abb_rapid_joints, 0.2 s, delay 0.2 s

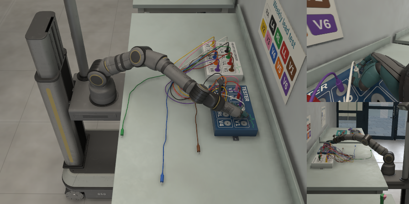R joints 12 49 -40 58 85 39 -2, 686 -275 912, 67 45 -60, 56 -83 1, 2, tips 16 29 90, 16 49 92, 5 37 53. Torso joints 358. Base. Camera 332 -1189 1917, -1 69 -72, 100 1 -1
MoveAbsJ [11.8,49.3,-40.0,58.3,84.8,39.2,-1.7], vmax, fine, tool0;
g_MoveTo 2.1;
Set_thumb [16.0,28.5,90.2];
Set_index [15.6,49.0,91.6];
Set_middle [5.4,37.5,52.7];
Set_torso [358.3];
Set_base [0.0,0.0,0.0];

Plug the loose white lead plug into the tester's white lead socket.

MoveAbsJ [11.9,49.1,-41.0,56.6,83.1,40.5,1.2], vmax, fine, tool0;
g_MoveTo 6.7;
Set_thumb [15.3,26.1,90.3];
Set_index [14.6,51.8,91.9];
Set_middle [5.4,37.0,53.0];
Set_base [-0.1,0.0,0.0];
